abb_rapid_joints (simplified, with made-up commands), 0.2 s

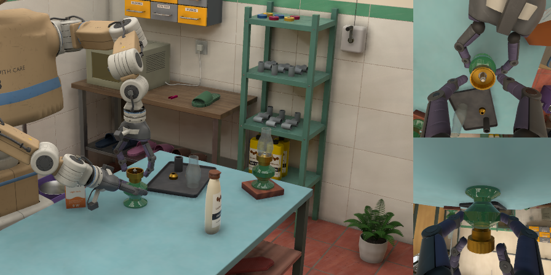R joints 74 -4 -116 44 -1 31 -14, 483 139 787, 5 88 -47, -100 6 0, 61, tips 0 -39 146, 0 38 146. L joints 103 3 -112 59 -76 20 161, 485 144 842, 0 0 -100, -97 -25 0, 55, tips 0 37 146, 0 -35 146. Torso joints 425. Base. Camera 1715 -988 1542, -61 71 -34, 75 66 3
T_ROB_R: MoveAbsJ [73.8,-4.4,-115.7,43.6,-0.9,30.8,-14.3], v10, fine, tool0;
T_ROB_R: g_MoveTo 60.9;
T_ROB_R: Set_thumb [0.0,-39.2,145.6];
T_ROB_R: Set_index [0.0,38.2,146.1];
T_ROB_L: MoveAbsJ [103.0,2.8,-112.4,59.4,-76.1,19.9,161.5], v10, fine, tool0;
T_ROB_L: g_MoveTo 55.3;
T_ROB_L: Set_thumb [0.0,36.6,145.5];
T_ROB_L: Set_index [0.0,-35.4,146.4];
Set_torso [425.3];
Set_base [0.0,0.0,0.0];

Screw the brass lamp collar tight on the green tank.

T_ROB_R: g_MoveTo 46.0;
T_ROB_R: Set_thumb [0.0,-3.4,134.6];
T_ROB_R: Set_index [0.0,-11.0,126.2];
T_ROB_L: MoveAbsJ [102.9,3.2,-112.3,60.1,-76.0,19.5,161.6], v20, fine, tool0;
T_ROB_L: g_MoveTo 49.2;
T_ROB_L: Set_thumb [0.0,31.6,145.5];
T_ROB_L: Set_index [0.0,-30.4,146.4];
